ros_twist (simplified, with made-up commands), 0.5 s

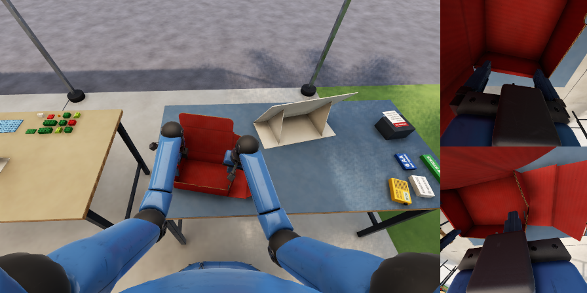R 524 -43 886, 15 22 -96, -16 -96 -25, 0. L 561 182 872, 1 6 -100, -99 15 0, 94. Base. Head 0 54. Camera 99 -1 1634, 59 0 -81, 0 -100 0

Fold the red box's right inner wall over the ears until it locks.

right_twist: {linear: {x: -0.024, y: -0.145, z: 0.028}, angular: {x: 0.27, y: -0.03, z: 0.01}}
right_gripper: {position: 0.030}
left_twist: {linear: {x: -0.009, y: -0.084, z: 0.056}, angular: {x: -0.09, y: 0.00, z: -0.07}}
left_gripper: {position: 0.045}
cmd_vel: {linear: {x: 0.000, y: 0.000}, angular: {z: 0.000}}
head: {pan: 0.00, tilt: 0.00}
